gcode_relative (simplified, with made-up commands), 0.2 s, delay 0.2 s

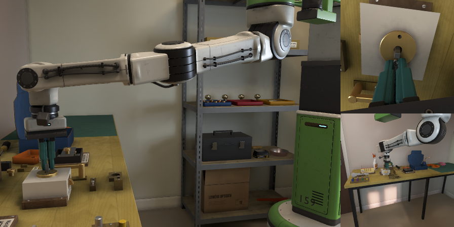R 949 -216 79, 0 0 -100, 99 -14 0, 6. Base. Camera 1176 593 318, -61 -78 -13, -79 61 1

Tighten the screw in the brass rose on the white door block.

G91 G1 X0.2 Y0.6 Z0.5 A0.0 B0.0 C0.0 S18.2
